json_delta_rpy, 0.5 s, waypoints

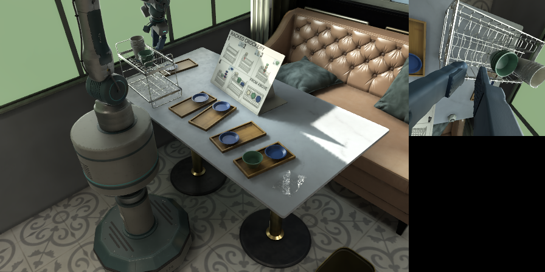R 383 184 1055, 2 37 -93, 4 93 37, 17. Base. Camera -389 -1217 1717, 46 64 -62, 78 -63 -7

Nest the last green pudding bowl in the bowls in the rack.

{"arm": {"position": {"x": -10.1, "y": -197.7, "z": -24.8}, "rotation": {"roll": -1.1, "pitch": 0.3, "yaw": 0.5}, "grip": 0.24}}
